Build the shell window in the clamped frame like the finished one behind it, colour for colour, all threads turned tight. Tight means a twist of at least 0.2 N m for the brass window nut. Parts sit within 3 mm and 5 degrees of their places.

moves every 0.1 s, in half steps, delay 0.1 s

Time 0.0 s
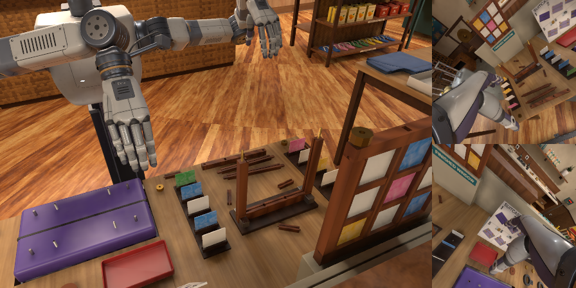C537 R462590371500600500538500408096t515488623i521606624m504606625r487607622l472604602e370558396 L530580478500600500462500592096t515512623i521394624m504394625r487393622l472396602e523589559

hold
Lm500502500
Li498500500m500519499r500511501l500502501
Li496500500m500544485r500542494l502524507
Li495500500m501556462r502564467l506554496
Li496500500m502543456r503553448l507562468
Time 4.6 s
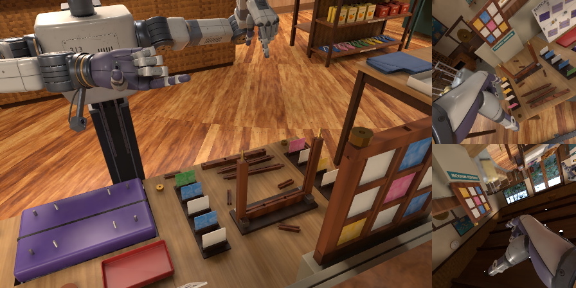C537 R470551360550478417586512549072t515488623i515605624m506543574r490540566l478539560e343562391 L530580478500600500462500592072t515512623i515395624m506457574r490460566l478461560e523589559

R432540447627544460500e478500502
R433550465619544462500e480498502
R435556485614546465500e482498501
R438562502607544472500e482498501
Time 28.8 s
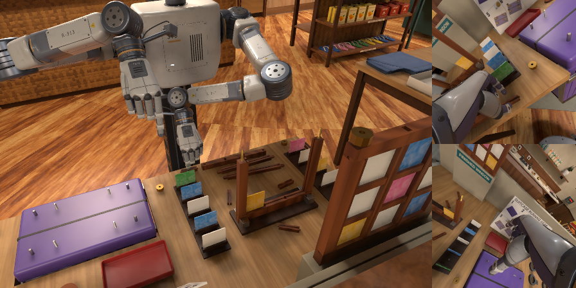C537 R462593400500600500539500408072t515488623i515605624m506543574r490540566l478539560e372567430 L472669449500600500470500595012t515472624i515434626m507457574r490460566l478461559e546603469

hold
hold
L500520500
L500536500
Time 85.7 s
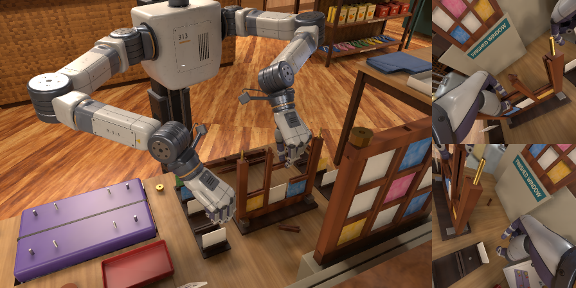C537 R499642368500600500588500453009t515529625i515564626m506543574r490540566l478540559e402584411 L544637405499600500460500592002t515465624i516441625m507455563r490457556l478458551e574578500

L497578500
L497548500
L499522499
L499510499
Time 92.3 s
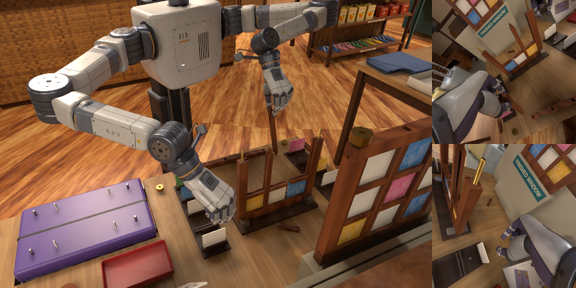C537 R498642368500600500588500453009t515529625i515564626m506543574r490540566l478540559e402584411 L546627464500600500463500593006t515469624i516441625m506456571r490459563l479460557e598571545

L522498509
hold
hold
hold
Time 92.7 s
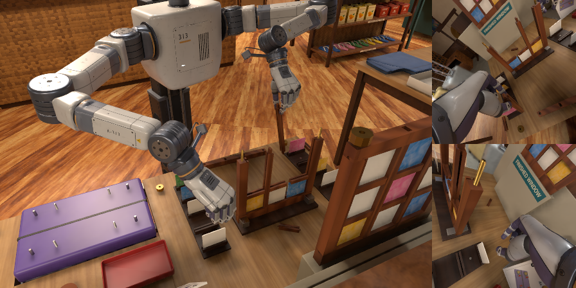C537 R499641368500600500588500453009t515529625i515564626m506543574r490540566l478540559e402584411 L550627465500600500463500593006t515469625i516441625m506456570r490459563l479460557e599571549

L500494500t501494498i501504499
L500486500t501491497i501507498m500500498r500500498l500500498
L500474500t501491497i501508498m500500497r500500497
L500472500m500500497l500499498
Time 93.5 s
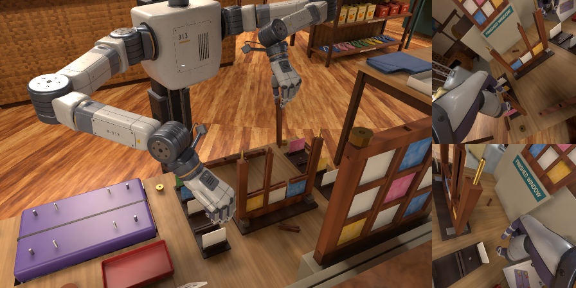C537 R498642368500600500588500453009t515529625i515564626m506543574r490540566l478540559e402584411 L550622465501600500463500593005t515468624i516441626m506456566r490459559l479459553e598569549

Lm500499498r500499498l500500498
L499498499
L499496496
L500492489499500501500m500500499r500499499
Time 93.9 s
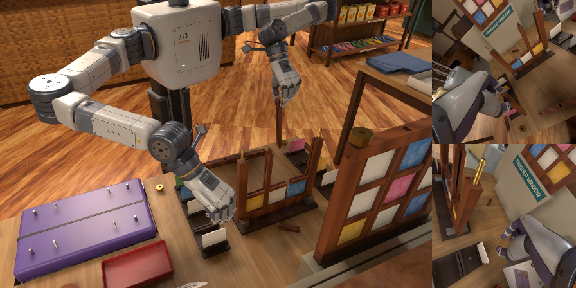C537 R498642368500600500588500453009t515529625i515564626m506543574r490540566l478540559e402584411 L550622465501600500463500593005t515468624i516442626m506455564r490458556l478459551e598569549

L500488480499500504500
L501478466497500506500
L500470450497500506500
L500460436494500506500e489482463
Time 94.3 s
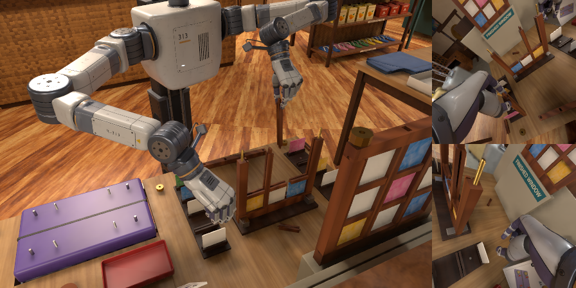C537 R499641368500600500588500453009t515529625i515564626m506543574r490540566l478540559e402584411 L550619460498600499463500593005t515468624i516442626m506455563r490457556l478459551e598568545

L500452425493500507500e487480457
L502448415491500508500e484478454
L502446410491500511500
L502450404491500511500
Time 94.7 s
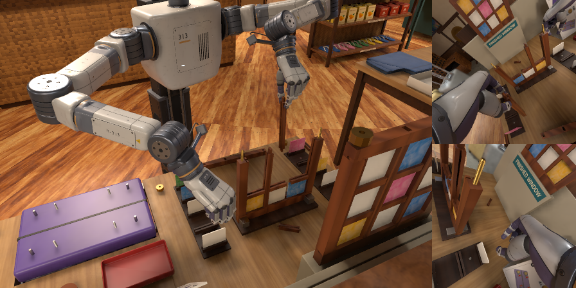C537 R498642368500600500588500453009t515529625i515564626m506543574r490540566l478540559e402584411 L550610445493600495463502593005t515468624i516442626m506455563r490457556l478459551e595564536

L503456400490498510500
L503464400491498508500
L503472402491498508500
L502480410491500508500
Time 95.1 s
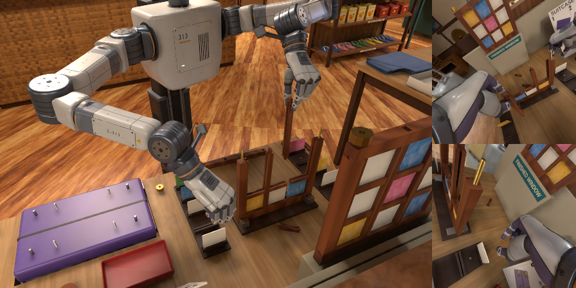C537 R498642368500600500588500453009t515529625i515564626m506543574r490540566l478540559e402584411 L550601423486598489462505592005t515468624i516442626m506455563r490457556l478459551e590564524

L500488417493500507500e471504447
L498494432494500506500e474502456
L500498450
L499500467497500503500
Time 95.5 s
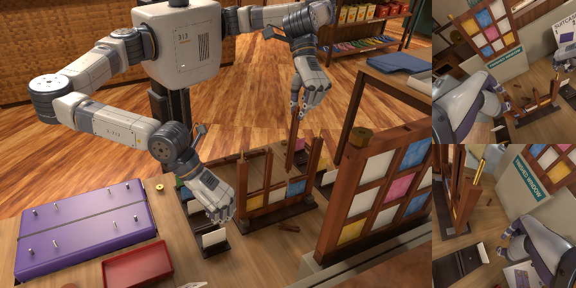C537 R499642368500600500588500453009t515529625i515564626m506543574r490540566l478540559e402584411 L550599410482597486462507592005t515468624i516442626m506455563r490457556l478459551e584564515

L500500480
hold
L500500497497500500500
hold
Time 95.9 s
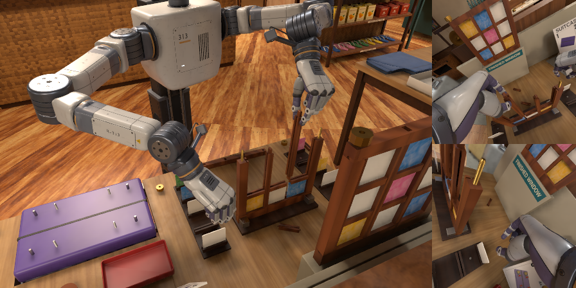C537 R499642368500600500589500453009t515529625i515564626m506543574r490540566l478540559e402584411 L550599407481597485462507592005t515468624i516442626m506455563r490457556l478459551e583565513

L500500500
hold
hold
L500502500
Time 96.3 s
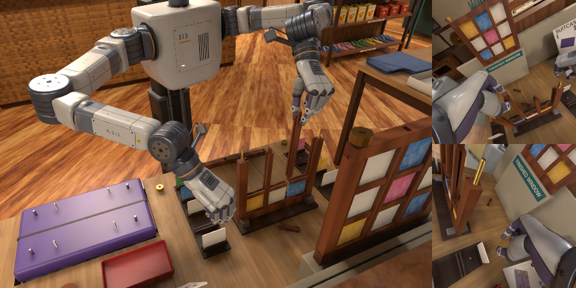C537 R498642368500600500588500453009t515529625i515564626m506543574r490540566l478540559e402584411 L550599407481597484462508592005t515468624i516442626m506455563r490457556l478459551e584565513

hold
L500506500500500503500
L501506501
L501506501
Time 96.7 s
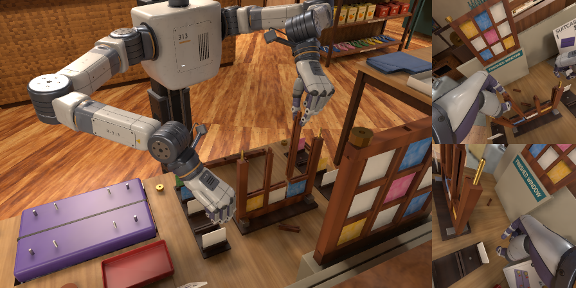C537 R498642368500600500588500453009t515529625i515564626m506543574r490540566l478540559e402584411 L550600407480597484462508592005t515468624i516442626m506455563r490457556l478459551e584566513

L500504500499498501500
hold
hold
hold
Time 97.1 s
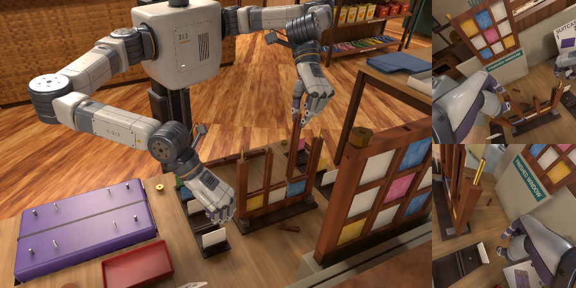C537 R498642368500600500588500453009t515529625i515564626m506543574r490540566l478540559e402584411 L550601407479596483461508592005t515468624i516442626m506455563r490457556l478459551e584566513

hold
hold
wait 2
L500500500501500499500
hold
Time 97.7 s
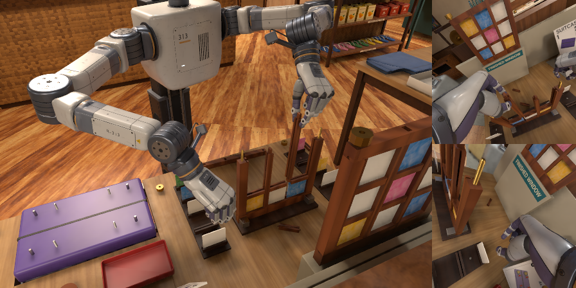C537 R498642368500600500588500453009t515529625i515564626m506543574r490540566l478540559e402584411 L550601407479596483461508592005t515468624i516442626m506455563r490457556l478459551e584566513

hold
hold
hold
hold
hold
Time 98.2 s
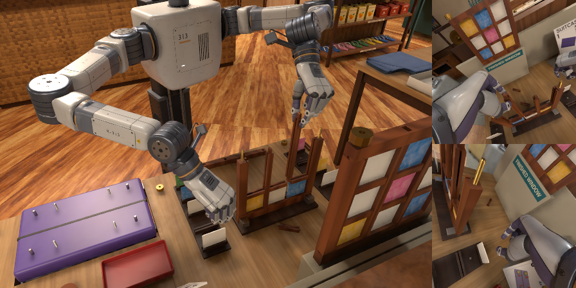C537 R498642368500600500588500453009t515529625i515564626m506543574r490540566l478540559e402584411 L550601407480597484461507592005t515468624i516442626m506455563r490457556l478459551e584566513

hold
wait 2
L500506500
L500512500
L500518500
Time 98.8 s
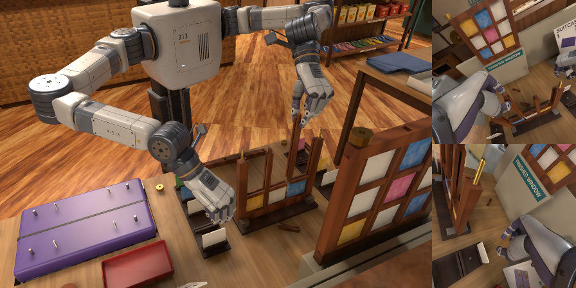C537 R498642368500600500588500453009t515529625i515564626m506543574r490540566l478540559e402584411 L550602407480597484461507592005t515468624i516442626m506455563r490457556l478459551e584567513

L500518500
L500516500
L500514500
L499512501
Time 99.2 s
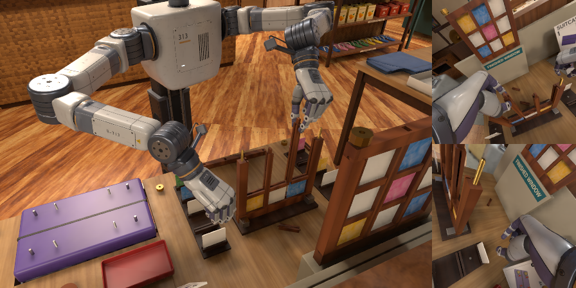C537 R498642368500600500588500453009t515529625i515564626m506543574r490540566l478540559e402584411 L550605407480597484461507592005t515468624i516442626m506455563r490457556l478459551e584568513

L499512501t500491498i502509497
hold
hold
hold
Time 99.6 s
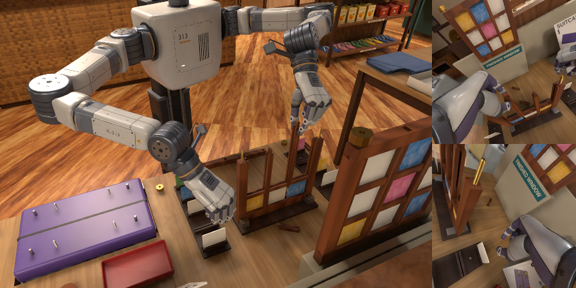C537 R498642368500600500588500453009t515529625i515564626m506543574r490540566l478540559e402584411 L550607407480597484461507592005t515468624i516442626m506455563r490457556l478459551e585569513

hold
hold
hold
hold
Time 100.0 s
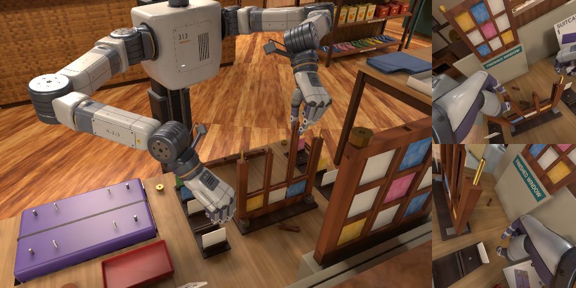C537 R498642368500600500588500453009t515529625i515564626m506543574r490540566l478540559e402584411 L550606407480597484461507592005t515468624i517442626m506455563r490457556l478459551e585569513

hold
hold
hold
hold
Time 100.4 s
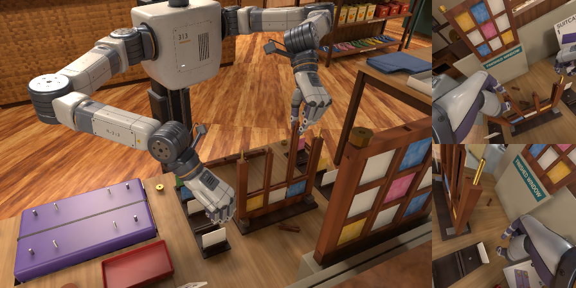C537 R498642368500600500588500453009t515529625i515564626m506543574r490540566l478540559e402584411 L550606407480597484461507592005t515468624i517442626m506455563r490457556l478459551e585569513

hold
hold
L500518500501496499500t502491497i500508497
L500534500503494500500
L500546500503492500500e499510496
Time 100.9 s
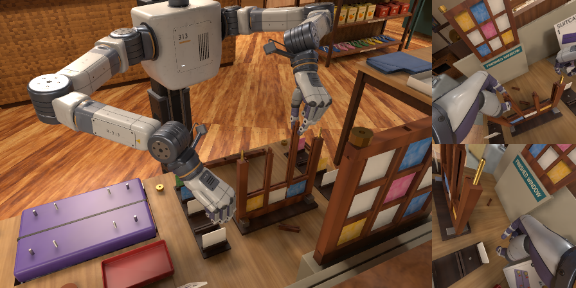C537 R498641368500600500588500453009t515529625i515564626m506543574r490540566l478540559e402584411 L550608407481597484460507591005t515468624i516442626m506455563r490457556l478459551e584570513

L501542499501492501500
L501534499501494501500
L500526500
hold
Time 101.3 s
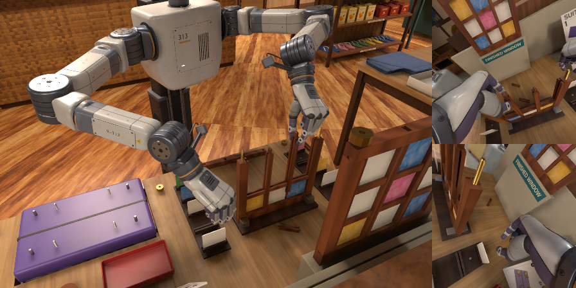C537 R498642368500600500588500453009t515529625i515564626m506543574r490540566l478540559e402584411 L550616407480597484456505590005t515468624i516442626m506455563r490457556l478459551e584572512

hold
hold
L500500500
L501502499
L501508499
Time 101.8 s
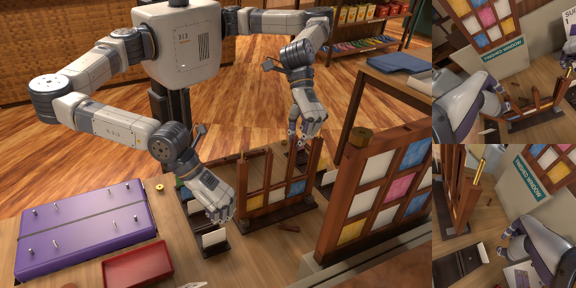C537 R498642368500600500588500453009t515529625i515564626m506543574r490540566l478540559e402584411 L550617407480597484456505589005t515468624i516442626m506455563r490457556l478459551e584573512

L501514499
L500516500500502500500
L499514501500504500500
L499512501499506499500
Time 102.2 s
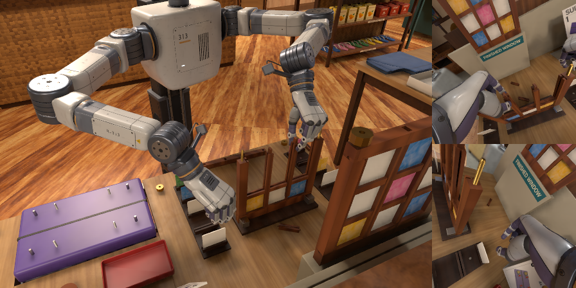C537 R498642368500600500588500453009t515529625i515564626m506543574r490540566l478540559e402584411 L550620406480597485457505590005t515468624i516442626m506455563r490457556l478459551e584574512

L499512501499506499500
L500510500499506499500
L500508500500506500500
hold
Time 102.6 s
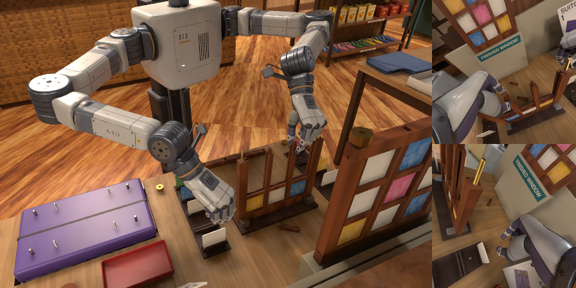C537 R498642368500600500588500453009t515529625i515564626m506543574r490540566l478540559e402584411 L550622407480597485461506592005t515468624i516442626m506455563r490457556l478459551e585576513

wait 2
Lt501496499i501504499
Lt500499500i500501500
Lt500502500i500498500
Lt500504500i499496500
Lt500504500i499496500
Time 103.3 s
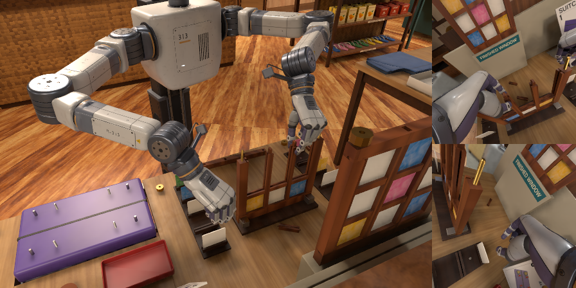C537 R498642368500600500588500453009t515529625i515564626m506543574r490540566l478540559e402584411 L550622407480597485461506592008t515470624i516440626m506455563r490457556l478459551e585576513

hold
Lt500501500i500496500m500502503r500500503l500500503
Lm500501503r500501503l500501503
Lm500501508r500502507l501502506
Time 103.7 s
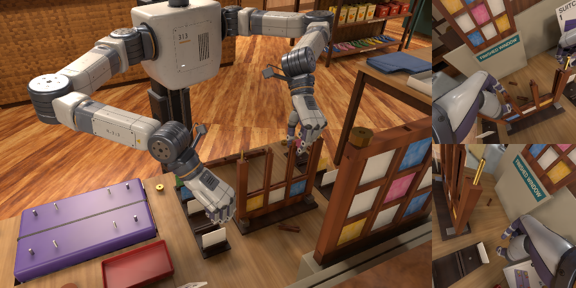C537 R498642368500600500588500453009t515529625i515564626m506543574r490540566l478540559e402584411 L550622407480597485461506592012t515473624i515435626m507456565r490458558l478459553e585576513

Lm500500505r500501504l500501504
L500488500t500498500i500504499m500500508r500501507l501501505
L500468500t500493499i501509498m500500503r500500503l500500502
L503448506501500499500t500499500i500503499m500500504r500501503l501501502
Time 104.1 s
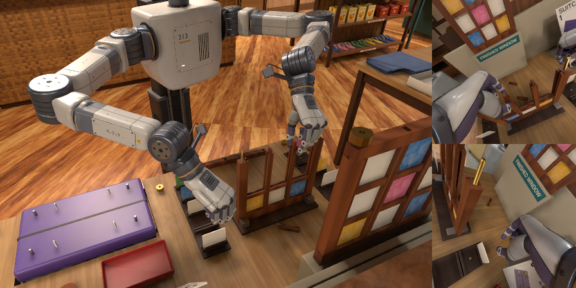C537 R499642368500600500588500453009t515529625i515564626m506543574r490540566l478540559e402584411 L550620407480597485461506592009t515471624i516437625m507457573r490459565l479461558e585575513

L504440516501500496500t500495499i500505499m499500500r499500500e503462511
L512454538504500490500t500501500i500499500m500500501r500500501e511460526
L521480571507500485500t500496499i500504499m500500499r500500499l500500499e525466549
L534510593510500482500t500500501i500498501m500500501r500500501l500500501
